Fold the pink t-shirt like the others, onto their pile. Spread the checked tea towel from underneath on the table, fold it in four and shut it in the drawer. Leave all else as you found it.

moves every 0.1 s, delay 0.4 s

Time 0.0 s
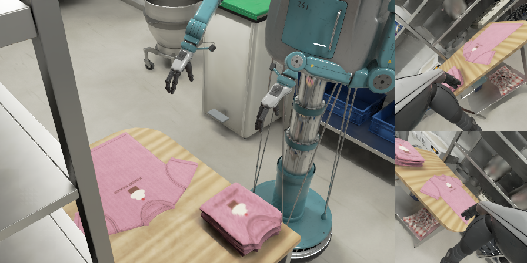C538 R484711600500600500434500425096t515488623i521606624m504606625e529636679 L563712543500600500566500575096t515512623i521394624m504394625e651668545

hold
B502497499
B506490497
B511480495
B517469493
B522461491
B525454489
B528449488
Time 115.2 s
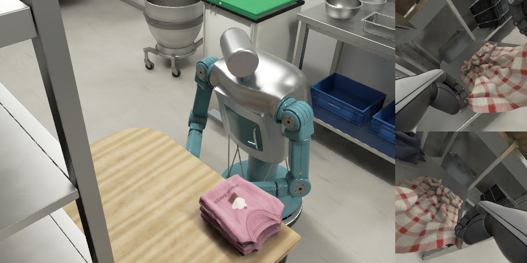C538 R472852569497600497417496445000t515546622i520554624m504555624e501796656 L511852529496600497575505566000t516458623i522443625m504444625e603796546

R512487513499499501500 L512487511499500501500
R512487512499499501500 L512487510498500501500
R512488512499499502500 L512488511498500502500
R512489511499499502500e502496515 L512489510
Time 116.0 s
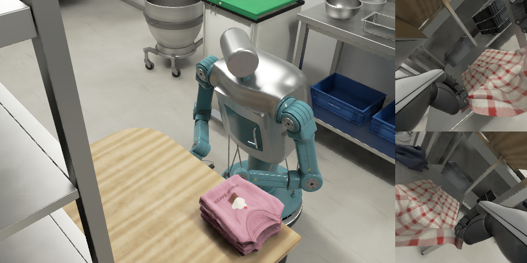C538 R483840580492599494420490441000t515546622i520554624m504555624e506795670 L521841538491599492574511566000t516458623i522443625m504444625e616794552

R507494507 L507494507e507497501
R504496504 L504497504
hold
R500500500 L500500500
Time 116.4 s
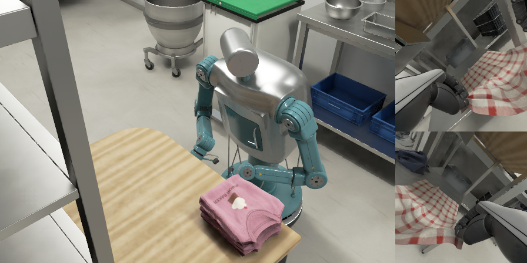C538 R487836584490599492421487440000t515546622i520554624m504555624e507793675 L526836541490599491574514566000t516458623i522443625m504444625e622792555

hold
hold
hold
R500498500 L500498500
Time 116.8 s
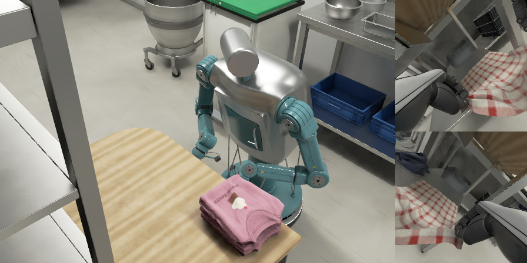C538 R488835585489599492421486440000t515546622i520554624m504555624e509792678 L527835543490599491574514566000t516458623i522443625m504444625e624791555

R500495500e506496501 L500495500e501496507
R500492500e511493501 L500492500499500501500e502493512
R500489500e513489501 L500488500e501490513
R500486500e512487500 L500486500e500487511
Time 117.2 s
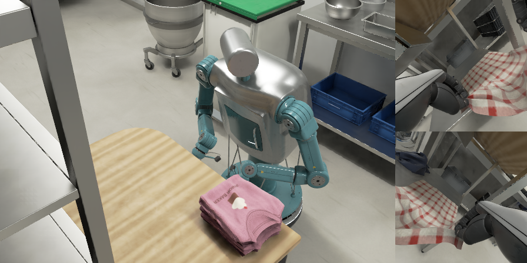C538 R488835585489599492421487440000t515546622i520554624m504555624e509792678 L527835543490599491574514566000t516458623i522443625m504444625e624791555

R500482500500500501500e511484500 L500482500e500484510
R500479500e511482500 L500479500e500482510
R500477500e511481500 L500477500e500481510
R500474500e511480499 L500474500e499481509
